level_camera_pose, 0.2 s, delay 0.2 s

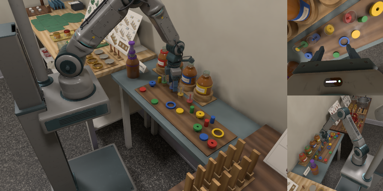R 144 697 988, 1 100 1, 17 1 -99, 74. Base. Camera 816, -1 61 79, 100 2 0
R536674497501600501517501401074 B500500500

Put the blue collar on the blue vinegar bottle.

R533690485500600500506500400074
